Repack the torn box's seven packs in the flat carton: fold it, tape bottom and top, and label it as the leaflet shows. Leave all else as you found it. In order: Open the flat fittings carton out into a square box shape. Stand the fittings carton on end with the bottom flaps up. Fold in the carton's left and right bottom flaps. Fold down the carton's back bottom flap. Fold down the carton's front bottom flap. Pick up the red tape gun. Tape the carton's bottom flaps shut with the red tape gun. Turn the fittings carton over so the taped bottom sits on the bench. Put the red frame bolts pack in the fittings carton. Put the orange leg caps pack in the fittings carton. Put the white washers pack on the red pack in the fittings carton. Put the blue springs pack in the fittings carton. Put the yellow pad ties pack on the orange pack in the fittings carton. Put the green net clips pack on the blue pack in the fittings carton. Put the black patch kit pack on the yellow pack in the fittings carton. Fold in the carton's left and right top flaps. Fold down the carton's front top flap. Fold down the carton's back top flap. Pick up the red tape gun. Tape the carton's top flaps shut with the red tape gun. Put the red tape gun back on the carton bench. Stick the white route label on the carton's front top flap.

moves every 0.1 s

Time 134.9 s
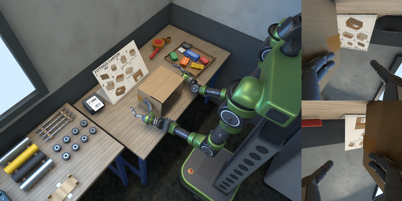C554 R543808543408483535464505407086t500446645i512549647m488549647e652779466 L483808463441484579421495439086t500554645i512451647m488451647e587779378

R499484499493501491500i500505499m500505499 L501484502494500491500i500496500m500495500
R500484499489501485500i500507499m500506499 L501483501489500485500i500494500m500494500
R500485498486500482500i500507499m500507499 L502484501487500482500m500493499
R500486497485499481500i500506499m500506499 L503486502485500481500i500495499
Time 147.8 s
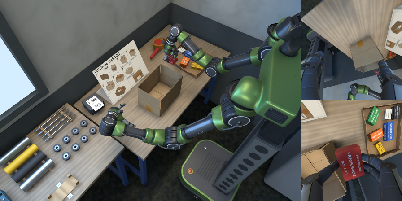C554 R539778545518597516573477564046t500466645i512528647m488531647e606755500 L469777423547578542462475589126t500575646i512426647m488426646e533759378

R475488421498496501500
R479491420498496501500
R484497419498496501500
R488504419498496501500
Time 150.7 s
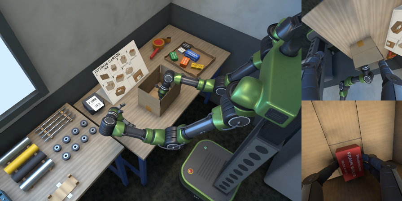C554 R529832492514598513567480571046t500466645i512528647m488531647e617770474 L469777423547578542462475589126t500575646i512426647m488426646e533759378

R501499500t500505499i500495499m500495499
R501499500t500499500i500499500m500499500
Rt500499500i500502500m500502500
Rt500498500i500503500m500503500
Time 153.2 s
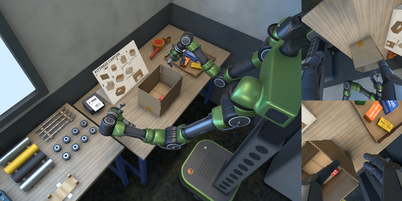C554 R549781535511599512596487524057t500462645i512536647m488536647e621768489 L469777423547578542462475589126t500575646i512426647m488426646e533759378

R537524573504527505500
R536529572504526505500
R536534570504526505500
R534537569504525504500
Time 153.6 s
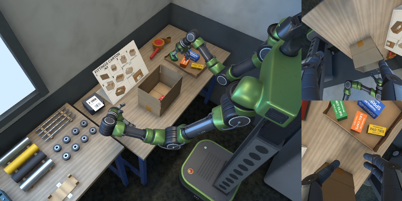C554 R559788556509599512600491498057t500462645i512536647m488536647e627769494 L469777423547578542462475589126t500575646i512426647m488426646e533759378

R534541567503525504500
R532542565503524504500
R531543562503523505500
R527539553504520504500
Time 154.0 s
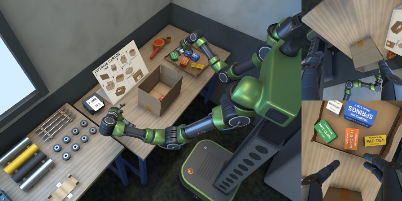C554 R570802579508599512595496469057t500462645i512536647m488536647e631768499 L469777423547578542462475589126t500575646i512426647m488426646e533759378

R521531541503516503500
R514520526503510502500
R507510514
hold
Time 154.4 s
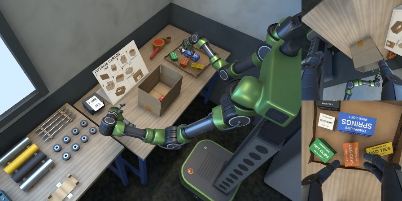C554 R575810590507599513590499456057t500462645i512536647m488536647e633767502 L469777423547578542462475589126t500575646i512426647m488426646e533759378

hold
R501500500500500500500
hold
hold
R500516499t500496500i500504500m500505500
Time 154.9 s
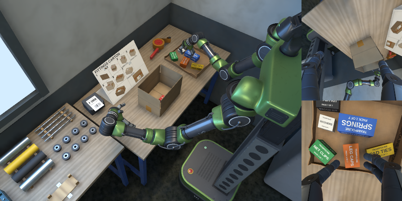C554 R576811591507599514589500455057t500462645i512536647m488536647e633767502 L469777423547578542462475589126t500575646i512426647m488426646e533759378

R499531499t500491500i500509500m500509500
R499543498i500508500
R500543499
R501537499
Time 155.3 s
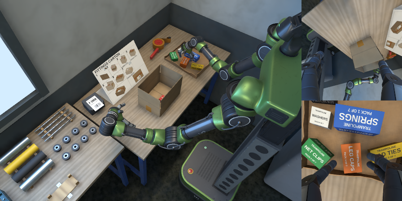C554 R575822590507599514589499455073t500454645i512544647m488544647e633768501 L469777423547578542462475589126t500575646i512426647m488426646e533759378

R501529499
R501519499
hold
hold
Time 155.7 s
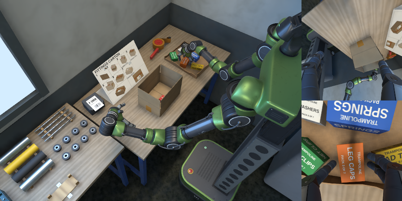C554 R575830590507599514589500455074t500454645i512545647m488545647e633768501 L469777423547578542462475589126t500575646i512426647m488426646e533759378

hold
hold
Rt500505500i500496500m500496500
Rt500506500i500495500m500495500
Ri500495500m500495500
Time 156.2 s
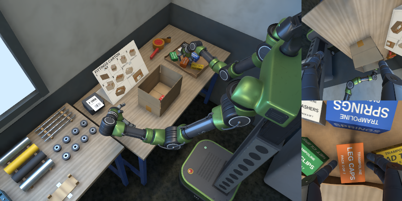C554 R575830590507599514589500455068t500457645i512542647m488542647e633768501 L469777423547578542462475589126t500575646i512426647m488426646e533759378

Rt500505500i500495500m500495500
Rt500505500i500495500m500495500
Rt500505500i500495500m500495500
Rt500505500i500495500m500495500
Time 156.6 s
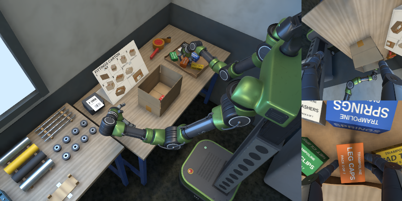C554 R575830590507599514589500455056t500463645i512537647m488536647e633768501 L469777423547578542462475589126t500575646i512426647m488426646e533759378

Rt500505500i500495500m500495500
Rt500499500i500499500m500499500
Rt500504499i500497499m500497499
Rt500508499i500494499m500494499
Rt500512498i500492499m500492499
Ri500492499m500492499
Rt500511498i500491499m500491499
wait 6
R501498500
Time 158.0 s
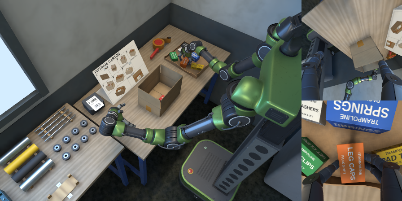C554 R575830590507599514589500455050t500466645i512534647m488534647e633768501 L469777423547578542462475589126t500575646i512426647m488426646e533759378

R501493500
R501486500
R501475500
R501465499
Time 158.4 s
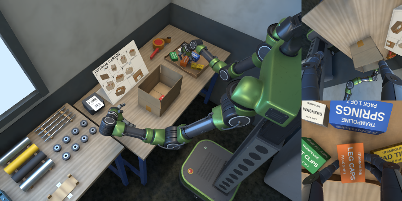C554 R575825591507599514589500455051t500466645i512534647m488534647e633768501 L469777423547578542462475589126t500575646i512426647m488426646e533759378

R500454499
R500451499
R500461499
hold
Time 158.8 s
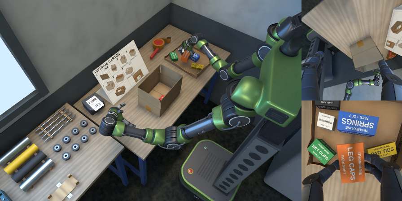C554 R575812590507599514589500455051t500466645i512534647m488534647e633767501 L469777423547578542462475589126t500575646i512426647m488426646e533759378

hold
R501497500
hold
hold
R492482483500494500500
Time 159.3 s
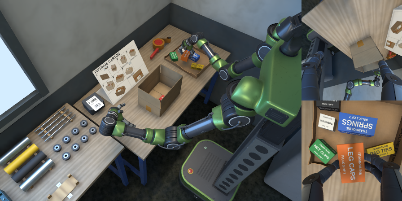C554 R575811590507599514589500455051t500466645i512534647m488534647e632767502 L469777423547578542462475589126t500575646i512426647m488426646e533759378

R482466467500488500500
R474452452500483500500
R471448446500481500500
R469449442499481500500
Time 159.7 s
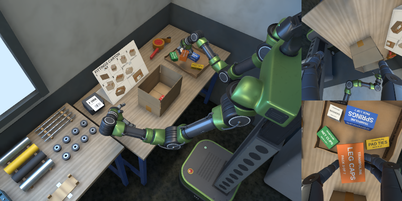C554 R568799579505599515595500468051t500466645i512534647m488534647e631769498 L469777423547578542462475589126t500575646i512426647m488426646e533759378

R467451441499480500500
R466454440499481500500
R465457438499480500500
R463461436499481500500
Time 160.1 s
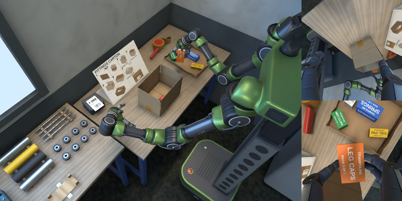C554 R558785560502599516599500489050t500466645i512534647m488534647e627769494 L469777423547578542462475589126t500575646i512426647m488426646e533759378

R462465435499481501500
R461470434499482501500
R460474433499482500500
R459478432499483500500
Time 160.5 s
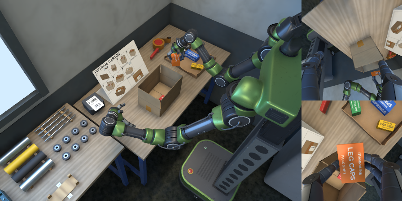C554 R547776543499599515600500507050t500466645i512534647m488534647e621768490 L469777423547578542462475589126t500575646i512426647m488426646e533759378

R459482432499483500500
R458485431499484500500
R458489431499484501500
R458492431499485501500
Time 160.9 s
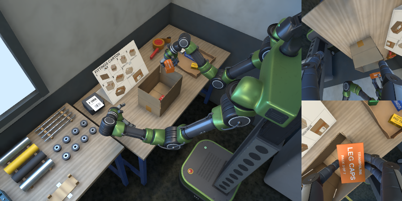C554 R533770521497599514597500525050t500466645i512534647m488534647e613766484 L469777423547578542462475589126t500575646i512426647m488426646e533759378

R457494431499485501500
R457496431499485501500
R457497431500485500500
R457499431500486500500
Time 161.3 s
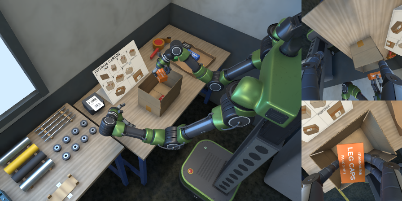C554 R519769499494599513592500540050t500466645i512534647m488534647e606763477 L469777423547578542462475589126t500575646i512426647m488426646e533759378

R457500431500486501500
R457502431499487501500
R457503431499486501500
R457503432499487501500
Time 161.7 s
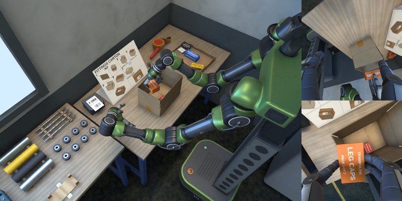C554 R504770475492599512584500555050t500466645i512534647m488534647e597758470 L469777423547578542462475589126t500575646i512426647m488426646e533759378

R459503435499487501500
R471502452
hold
R496500490500498501500
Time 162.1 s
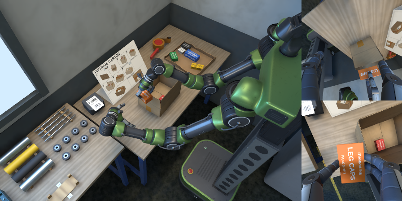C554 R493771458491599511577500564050t500466645i512534647m488534647e590752463 L468777423547578542462475589126t500575646i512426647m488426646e533759378

R500499499
hold
hold
B500497501
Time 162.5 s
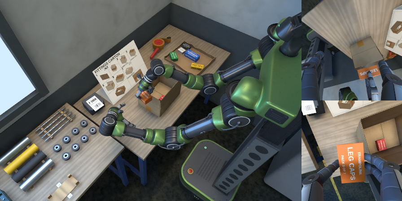C554 R492771457490599511576501564050t500466645i512534647m488534647e590752463 L469777423547578542462475589126t500575646i512426647m488426646e533759378

B502489505
B505477511
B509464518
B511453523
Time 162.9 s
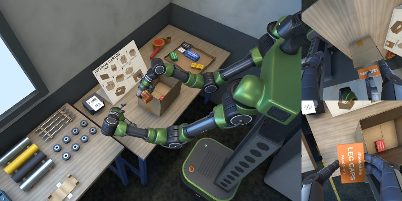C554 R494771460490599511575500567050t500466645i512534647m488534647e592752469 L471777425546577544459475588126t500575646i512426647m488426646e537759383

B513445527
B515439529
B517435532
B517434533
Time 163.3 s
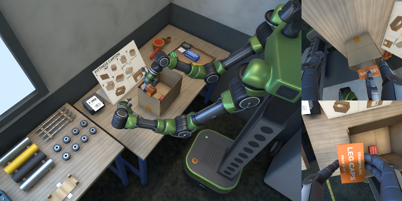C554 R499771471489599509570501572050t500466645i512534647m488534647e596752489 L479777434543578546453475585126t500575646i512426647m488426646e549759398

B516435533
B515438530
B514443528
B512451524
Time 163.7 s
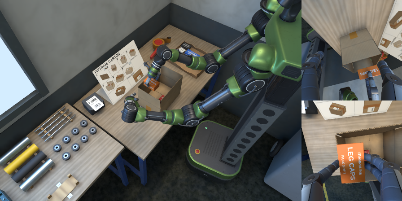C554 R504771483488599508563501578050t500466645i512534647m488534647e599752509 L487777445538578550446475580126t500575646i512426647m488426646e560759414

B509461519
R501499498 B507473513
B504485508
hold
